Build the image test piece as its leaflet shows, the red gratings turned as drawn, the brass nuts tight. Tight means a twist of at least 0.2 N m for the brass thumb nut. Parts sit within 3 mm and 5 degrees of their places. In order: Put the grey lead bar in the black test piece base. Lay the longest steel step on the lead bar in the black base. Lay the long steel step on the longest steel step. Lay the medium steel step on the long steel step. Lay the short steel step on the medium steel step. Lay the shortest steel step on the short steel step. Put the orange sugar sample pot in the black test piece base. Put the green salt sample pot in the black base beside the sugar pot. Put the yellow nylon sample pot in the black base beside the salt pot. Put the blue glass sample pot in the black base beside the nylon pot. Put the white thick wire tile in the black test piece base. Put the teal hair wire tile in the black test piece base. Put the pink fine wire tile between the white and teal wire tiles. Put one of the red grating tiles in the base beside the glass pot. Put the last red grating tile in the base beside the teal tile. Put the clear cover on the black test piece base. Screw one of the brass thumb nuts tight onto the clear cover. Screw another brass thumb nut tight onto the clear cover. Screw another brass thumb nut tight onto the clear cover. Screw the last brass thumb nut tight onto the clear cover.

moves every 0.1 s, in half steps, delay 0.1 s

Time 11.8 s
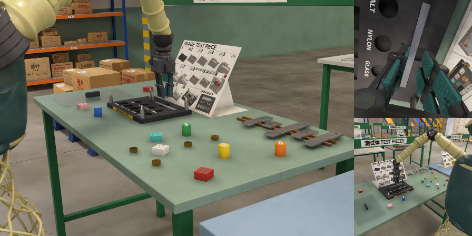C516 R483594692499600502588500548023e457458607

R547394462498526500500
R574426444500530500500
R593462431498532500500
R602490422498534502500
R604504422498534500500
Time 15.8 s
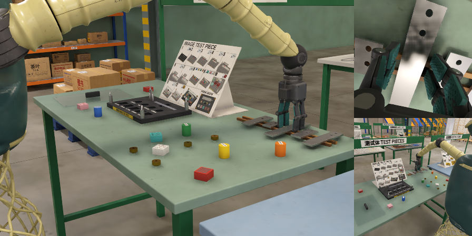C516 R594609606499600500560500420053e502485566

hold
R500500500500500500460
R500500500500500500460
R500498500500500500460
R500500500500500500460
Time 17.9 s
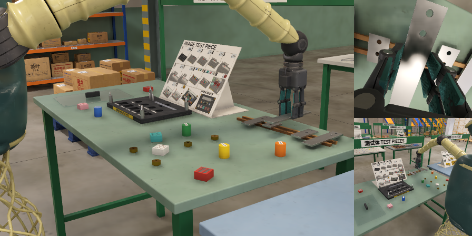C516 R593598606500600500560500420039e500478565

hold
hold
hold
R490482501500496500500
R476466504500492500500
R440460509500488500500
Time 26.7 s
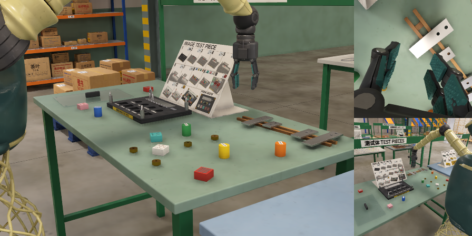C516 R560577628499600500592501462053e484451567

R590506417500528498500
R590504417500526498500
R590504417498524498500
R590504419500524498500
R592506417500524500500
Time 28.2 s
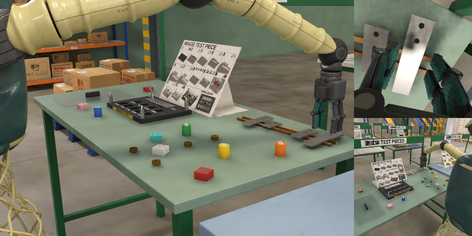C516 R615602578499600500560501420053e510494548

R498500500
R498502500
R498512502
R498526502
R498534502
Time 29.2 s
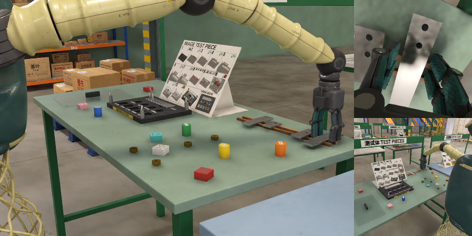C516 R615609578500600500560500420053e511499549

R500500502500500500460
R498500502500500500460
R498500500500500500460
R498502500500500500460
hold
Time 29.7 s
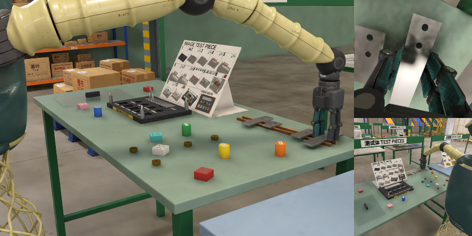C516 R615609578500600500560500420039e511499549

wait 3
R500494500
R500482500
R498460500
R496436500
R498436502
R498466502
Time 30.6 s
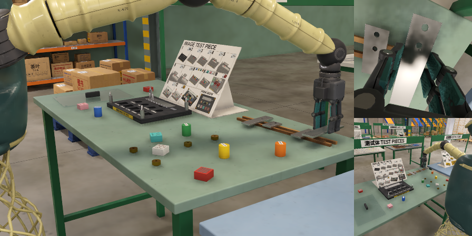C516 R615602578500600500560500420039e510493548

hold
hold
hold
R481492508500498500500
R459490517498494500500
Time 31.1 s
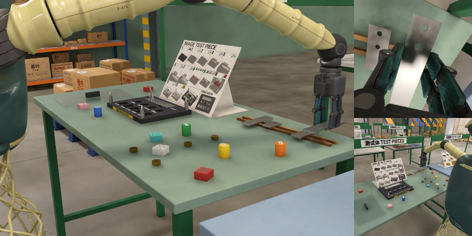C516 R614599578500600500560501420039e509491548

R428488532498488500500
R403488544500484500500
R387486549500480500500
R382484551500478502500
R384486553498476502500
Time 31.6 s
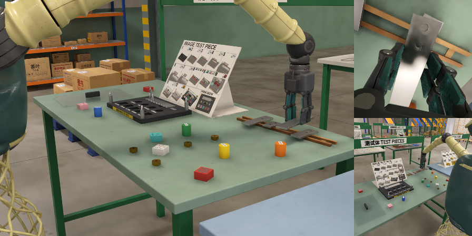C516 R591597589501600500571500430039e502471551

R386488557498474502500
R389490563498472502500
R391488569500472502500
R395488574500472502500
R400488578500470502500
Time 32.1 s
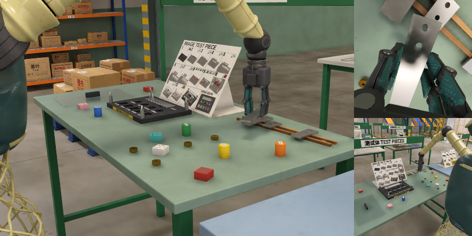C516 R560594606501600500586499450039e489453558

R404490584500468502500
R407488590500468502500
R411488591498468502500
R415490595500468502500
R415490597500468500500
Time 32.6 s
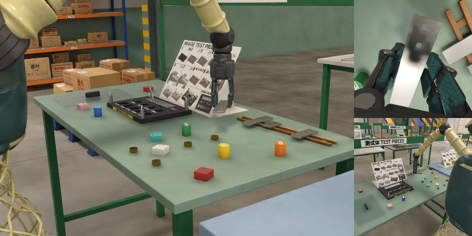C516 R535592629500600499598500478039e479446570

R415490595500468500500
R417488595500468502500
R417488597502470502500
R421490598502470500500
R420490601500470500500
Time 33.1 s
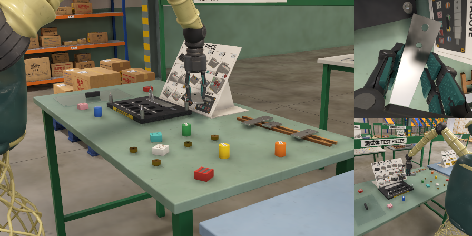C516 R512590656500600500600500508039e469446584

R420490601500472500500
R422490600500472500500
R424490602500472502500
R426490602502474502500
R426492604502476500500
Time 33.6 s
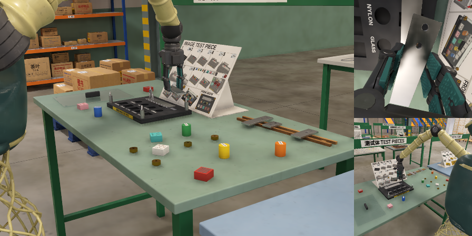C516 R491587684500600499594501535039e459450599

R428496602500478500500
R431516594500482500500
R442536579502484500500
R467544545
R491538515
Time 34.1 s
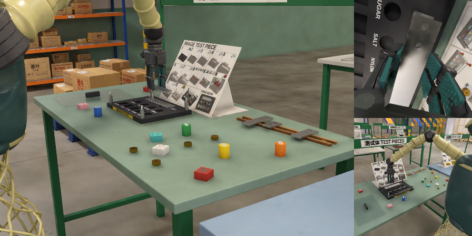C516 R473592709500600499585501552039e450462615

R500522500
hold
R500498498
hold
hold
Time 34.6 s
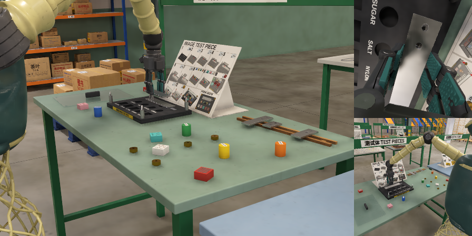C516 R472597710500600500586500552039e450466617

R502502498
R500504498
R500506498
R500506498
R500506498
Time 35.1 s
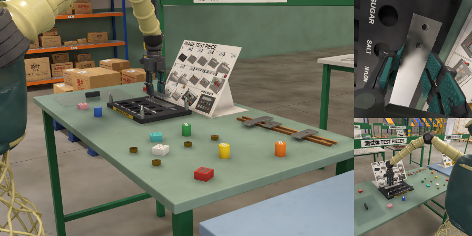C516 R473598709500600500586500552039e450467618

R500506500
R500512500
R500520500
R498522500
R498518500
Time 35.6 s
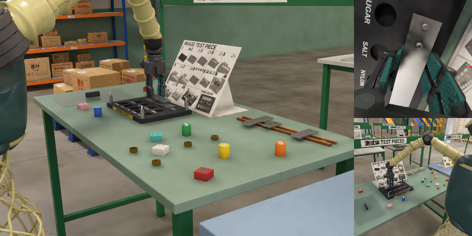C516 R473602709500600500586500552039e450469619

R500510500
R500504498
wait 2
R500500500
hold
R500502500500500500514
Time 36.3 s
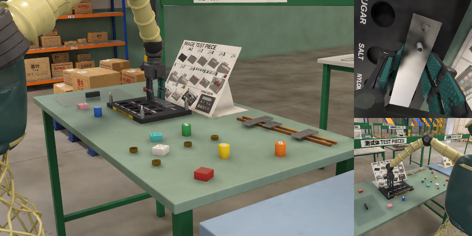C516 R473605709500600500586500552039e450471620

R500502500500500500509
hold
hold
hold
hold
R498482500
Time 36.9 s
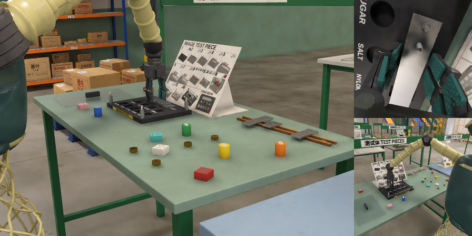C516 R473605709500600500586500552049e451471620

R502460496
R521434480500508500500
R539426459498518500504
R565442437500528500500
R582474419500532500500
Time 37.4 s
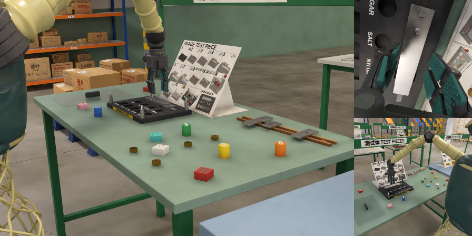C516 R477593705500600500589500546053e451462614

R589492411498538500500
R587500409498540502500
R583502407500542500500
R581502403500544498500
R579502402498546500500
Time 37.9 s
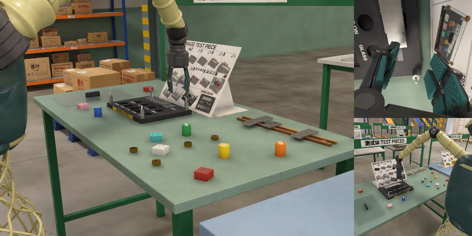C516 R500590681500600500599500511053e460453601

R577502404498546500500
R581502403500546500500
R581502405500546500500
R587502411498546498500
R594502422498544498500
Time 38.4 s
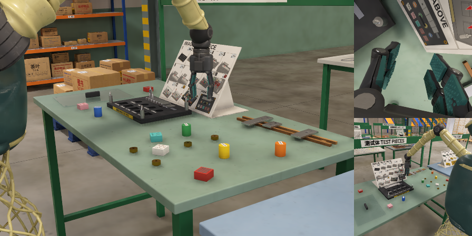C516 R522591654499600501594501467053e468449588

R605502436498544500500
R612502447500542500500
R619504457500538498500
R618510469500534498500
R609526479500530498500
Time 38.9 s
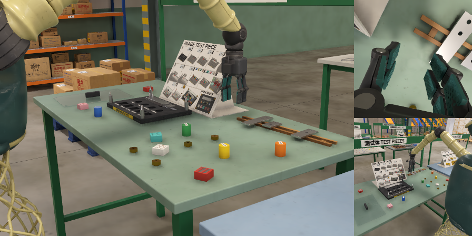C516 R552591637499600500574501432053e479456581

R593542483500526498500
R555548490500514498500
R518542499
R498522502500500498500
R496504502
